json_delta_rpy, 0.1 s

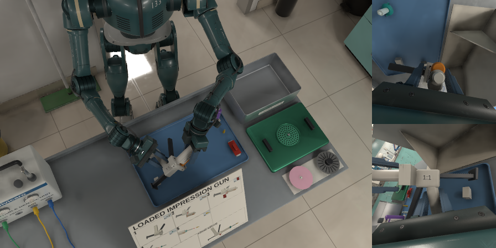R 629 17 99, 47 75 -47, 55 -66 -50, 25. L 633 105 171, 38 -25 -89, 92 16 35, 50. Base. Camera 1056 -73 1471, -38 13 -91, 18 98 7

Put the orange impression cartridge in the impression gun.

{"right": {"grip": 0.00}, "left": {"position": {"x": -7.2, "y": 5.1, "z": 17.1}, "rotation": {"roll": 0.1, "pitch": -0.2, "yaw": -0.3}}}
